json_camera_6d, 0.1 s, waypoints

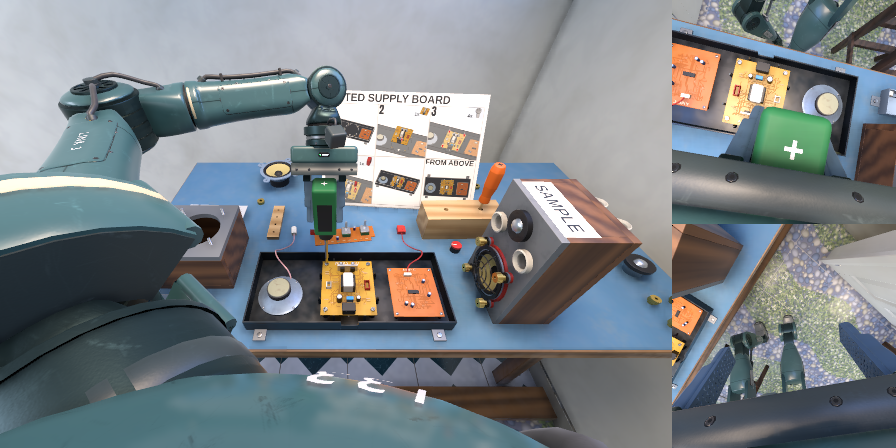R 389 81 226, 0 71 70, 77 45 -45, 110. L -20 -16 506, 0 97 25, -100 0 0, 42. Base. Head 40 45. Camera 524, 0 -71 -70
{"right": {"position": [0.389, 0.081, 0.226], "rotation": [0.639, -0.540, 0.548, 0.769, 0.449, -0.455], "gripper": 0.110}, "left": {"position": [-0.020, -0.016, 0.506], "rotation": [0.003, 0.245, -0.969, -1.000, -0.002, -0.004], "gripper": 0.042}, "base": [0.000, 0.000, 0.000], "head": [0.693, 0.779]}

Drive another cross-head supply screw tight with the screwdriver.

{"right": {"position": [0.389, 0.080, 0.227], "rotation": [0.639, -0.539, 0.548, 0.769, 0.449, -0.455], "gripper": 0.110}, "left": {"position": [-0.020, -0.012, 0.510], "rotation": [0.004, 0.247, -0.969, -1.000, 0.002, -0.003], "gripper": 0.032}, "base": [0.000, 0.000, 0.000], "head": [0.681, 0.770]}
